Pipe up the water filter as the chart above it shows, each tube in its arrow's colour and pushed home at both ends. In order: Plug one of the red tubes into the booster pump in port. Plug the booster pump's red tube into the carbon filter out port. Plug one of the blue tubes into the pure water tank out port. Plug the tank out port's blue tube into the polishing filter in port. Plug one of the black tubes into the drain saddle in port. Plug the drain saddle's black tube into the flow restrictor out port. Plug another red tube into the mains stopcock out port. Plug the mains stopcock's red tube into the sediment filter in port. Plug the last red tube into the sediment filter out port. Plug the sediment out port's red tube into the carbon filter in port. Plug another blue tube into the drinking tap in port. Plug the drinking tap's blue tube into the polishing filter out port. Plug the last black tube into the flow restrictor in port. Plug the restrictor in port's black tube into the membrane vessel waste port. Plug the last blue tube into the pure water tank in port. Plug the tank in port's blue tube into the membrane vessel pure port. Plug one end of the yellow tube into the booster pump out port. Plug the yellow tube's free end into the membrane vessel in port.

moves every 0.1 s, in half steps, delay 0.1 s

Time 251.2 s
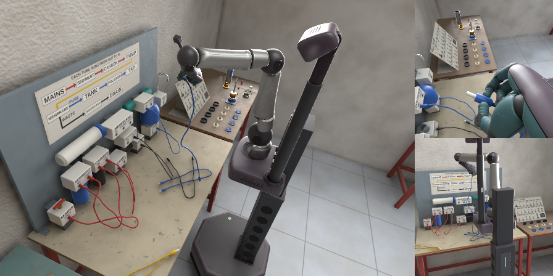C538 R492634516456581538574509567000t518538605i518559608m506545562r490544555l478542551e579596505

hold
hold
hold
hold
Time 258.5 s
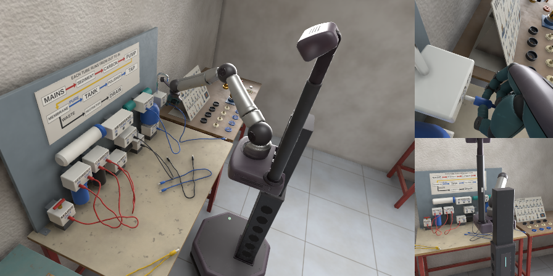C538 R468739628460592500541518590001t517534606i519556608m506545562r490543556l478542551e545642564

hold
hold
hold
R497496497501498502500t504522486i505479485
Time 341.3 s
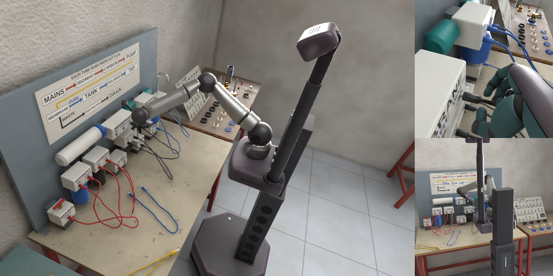C538 R437722539459589519543500590009t518530606i518564608m506544577r490541565l478540558e521646541

Rl501500501
hold
Rt500504500i501495500m500500499r500500501l501499501
hold
R503498501500498500500t500504500i501495500
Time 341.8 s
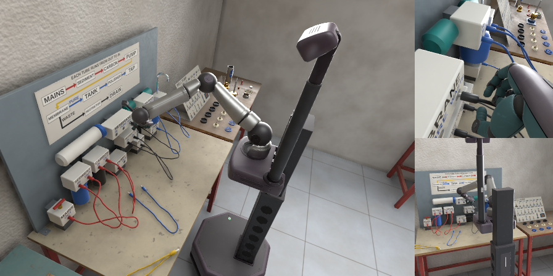C538 R437722539459589519543500590006t518532607i518562608m506544574r490540566l479539560e521646541

Ri500495500
Rt499502500i500495500
R503498501500498500500i500495500
Rt500503500i501495500
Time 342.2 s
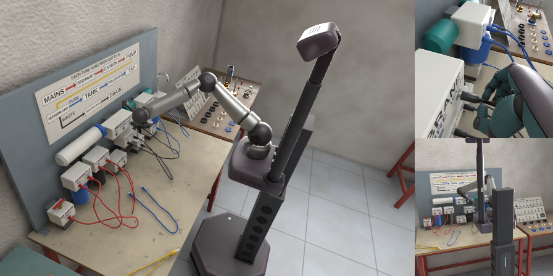C538 R437722539459589519542500591000t518535607i518556608m506543574r490540566l479539560e521646541

R501498502t500503500i501495499
R498498501501502502500t500504500i501494499
R493498503t500504499i500498499
R487500506t501506496i501493495r500500499
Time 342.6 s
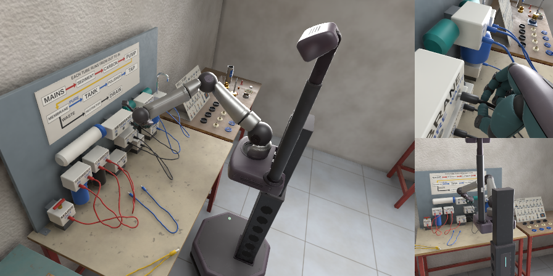C538 R437722539459589519542500591000t517536608i519554609m506543574r490540566l479539560e521646541

R483500510498502501500t503520486i504481485m500500498r500500497l500500498
R481500511t506529476i508472474m500500497l500500497
R479498512t506532473i508470471m500500497r500500497l501500497
R477496513t506531474i508470472m500500497r500500497l501501497
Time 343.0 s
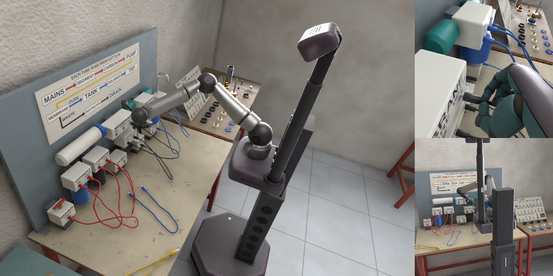C538 R436723539459589519543501590000t517539605i519554607m506544572r490540564l479539558e520647540

Rt506529476i508469474m500500497r500500497
Rm500500497r500500497l500500498
R482496515i508467474m500500497r500500497l500500498
Rm500500497l500500498
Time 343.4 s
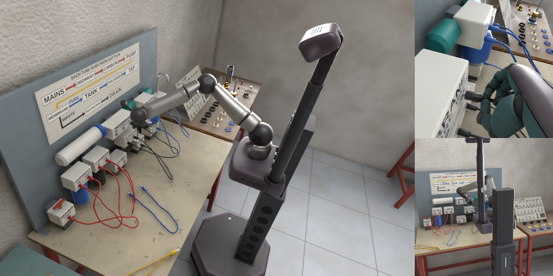C538 R435723539459589519543501590000t517542604i519558606m506544568r490540560l479539555e520647540

Rm500500497r500501497l500501498
Rm500500497l500501498
hold
R481498515m500501498r499501499l500501499
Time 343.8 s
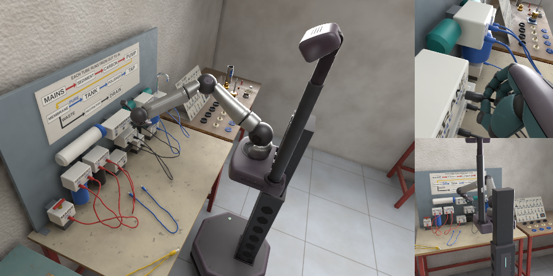C538 R435723539459589519543501590000t517543604i519558606m506544564r490541557l479540552e520647540

R478498514l500501499
Rt506526477r499501499
R480498514r500501499
hold
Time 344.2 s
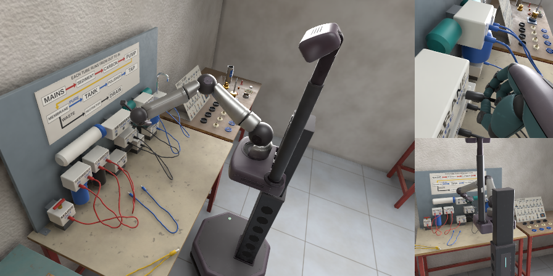C538 R435723539459589519543501590000t517543603i519558606m506545563r490542556l478542551e519648540

Rr500501499
hold
hold
Rt506526478
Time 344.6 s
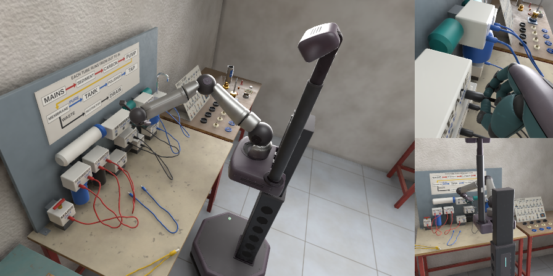C538 R434723539459589519543501590000t517543603i519558606m506545563r490543556l478542551e519648540

hold
hold
R493498508t506525479i508468476e500508504
R497498503t504515491i505478487m500499503r500499502l500499501
R501498502t501496500i500497499m500498507r500498506l501498506
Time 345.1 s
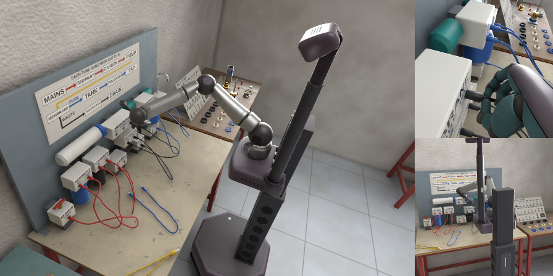C538 R434723539458589519543501590000t517542603i519558606m506544564r490543556l478541551e519648540

R503498501t500485504i498510502m500500508r500498509l501498505
R505490498t500482504i498513502m500500507l501499507
R518480492t500483504i498514501m500500505
R550470469500500500500t500494500i499505500m500500504r500500502l500500502
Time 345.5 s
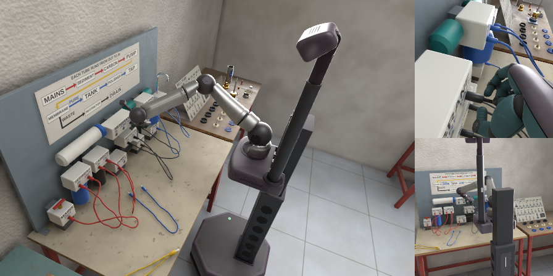C538 R434722539459589519543501590016t517525607i517569608m506543572r490540565l479539558e520648541

R577464448t500500499i500499500l500500501
R597478412501502502500r500500501
R600498382501504502500
R592528360501506502500
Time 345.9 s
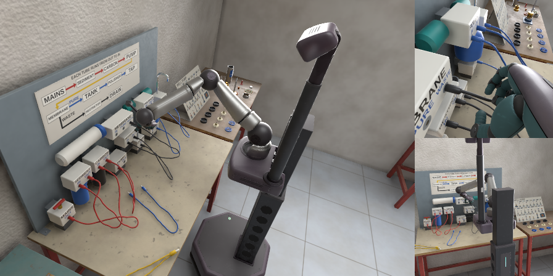C538 R446718528458588520544501590016t517525606i517568608m506544575r490540566l479539559e524641540

R579552348501506502500e456522441
R563578349502506504500e437550429
R551598354502506504500
R538620366502506504500
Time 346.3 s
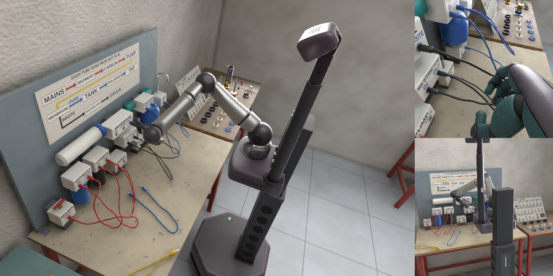C538 R457728505457588522547501588015t517525606i517568608m506544575r490540566l479539559e516645530

R526634378503506501500
R515650397
R505660414501504502500
R496670438
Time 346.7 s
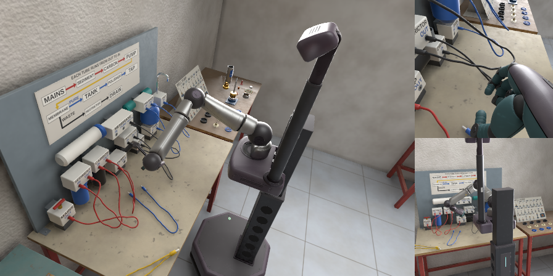C538 R459750488457587524549500587015t517525606i517568608m506544575r490540566l479539559e506661516

R488672459501502502500e470634428
R486650478501502502500e482618445
R487620491e490596463
R492574497
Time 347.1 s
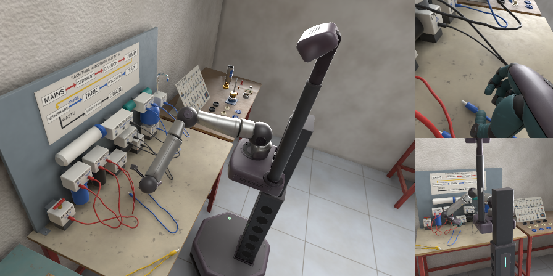C538 R457774483457587526551500586015t517525606i517568608m506544575r490540566l479539559e502679506

hold
R501514502
hold
hold
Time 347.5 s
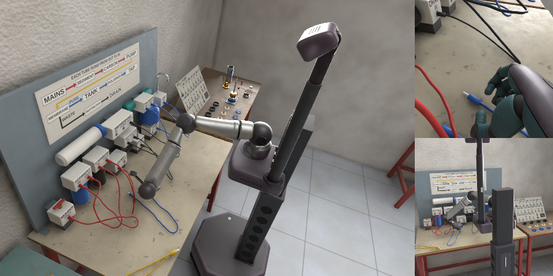C538 R456779483457586525550500586015t517525606i517568608m506544575r490540566l479539559e502683505

hold
R496516520497508499500
R489536538497516497500t500503499i501496498m500500499r500500499l500500499
R487552545496522495500t500502500i500499500r500499500l501500500
R489558540498524495500t500505498i501494498m500500498r500500499l500500499
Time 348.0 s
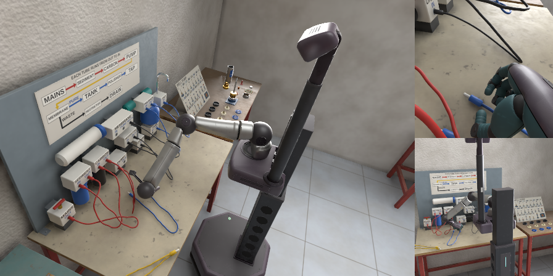C538 R455783487459587527555500583012t517527606i518566607m506544574r490540565l479539559e502686506

R495552524498518495500t500499500i500501501m500500501r500500501l500500501
R499546512t500499501m500500501
R500536504t500498501
R501526502498502501500
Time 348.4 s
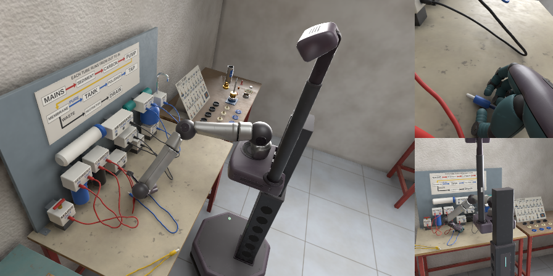C538 R454791490464589529562500579013t517527606i518567608m506544574r490540566l478539560e503693505

R503516501
hold
hold
R503504501500500500500
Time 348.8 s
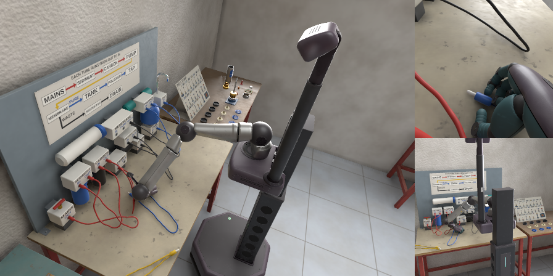C538 R454792490463588529562501578013t517527606i518567608m506544574r490540566l478539560e503694504

hold
Ri499501500
Rt500500501
hold
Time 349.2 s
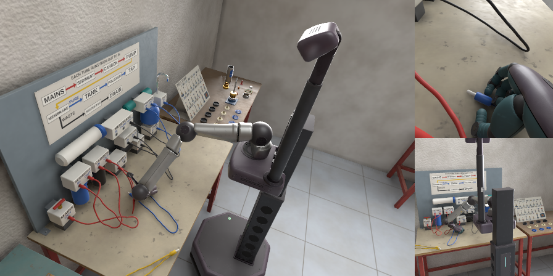C538 R454792490463588529562500578013t517527606i517567607m506544574r490540566l478539560e503695504

Rm499500500
hold
Rt500503501i500497501
Rt500505501i500496501
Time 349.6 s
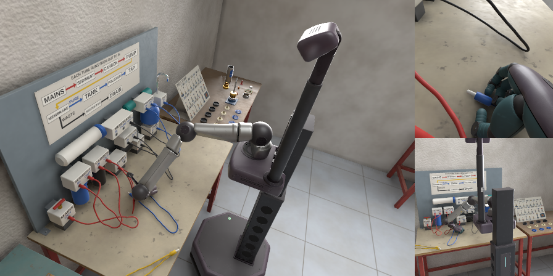C538 R454792490463588529562500578012t518527606i517567607m506543574r490540566l478539560e503694504

R503502501m501500500
R503502501500498500500i501495500
Ri501495500
Ri500495500
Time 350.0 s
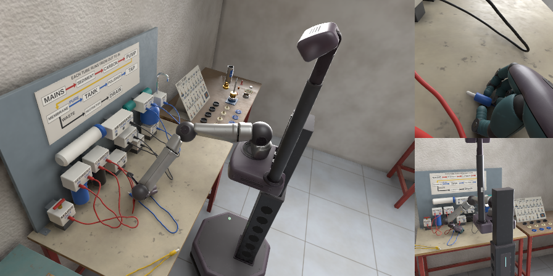C538 R454792490463588529562500579005t518532607i518562608m507543574r490540566l478539560e503694504

R503502501500498500500t499497500i500495500
Ri500495500
R503502501500498500500t499497500i500495500
Rt500503499i501497499
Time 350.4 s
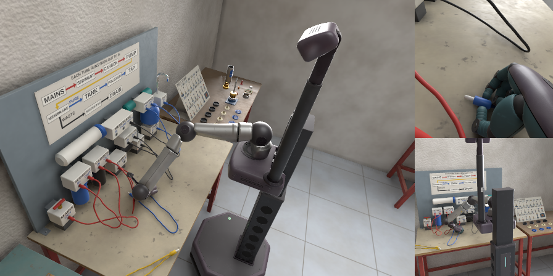C538 R454792490463588529561500579005t518530606i518557608m507543574r490540566l478539560e503694504

R502502499500496500500t501518491i503486490m500500498r500500497l501500498
Rt504530482i506477480m500500497
Rt505533476i507473475m500500497r500500497l501500497
R504494500498500501500m500500497r500500497l501500497
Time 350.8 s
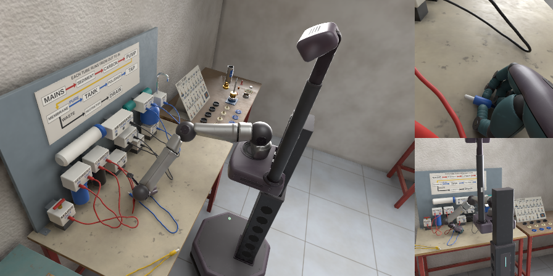C538 R454792490463588528560500580001t518534605i519556607m507543571r490540564l479539558e503694504

R504486500498504501500i507472475m500500497r500500497
R512466501m500500497r500500497l500500498
R522440501t503526480i507472477m500500497r500500497l500500498
R545408502497500503500t502522484i506474481m500500497l500500498
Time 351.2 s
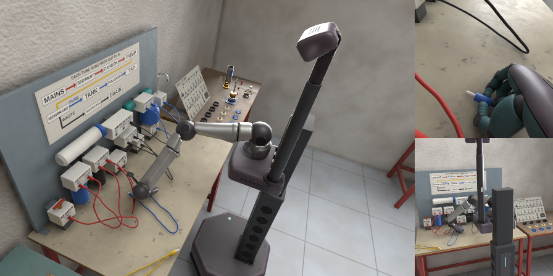C538 R455789490463588528561501579000t520537604i518559607m507544568r490540560l479539555e502691506

R566384505497498503500t501519488i505477485m500500497r500501497l500501498
R590372514495496504500t500515491i504480488m500500497l500501498
R609374523495496504500m500500497r500501497l500501498
R624384536495494504500t501520487i505478484l500501498
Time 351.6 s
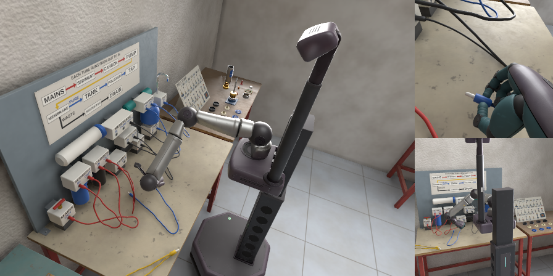C538 R466771491460588525560504580000t519536605i519558608m507544564r490541557l479540552e504675517

R634396549494492505500t502523484i505475481m500501498r499501499e544398598
R637410565494486505500t503526481i506473478l500501499e556404604
R637422581494482505500t503528478i507471475r499502500e568404607
R632432598494476507500t504529477i507471474m500501500e583406612
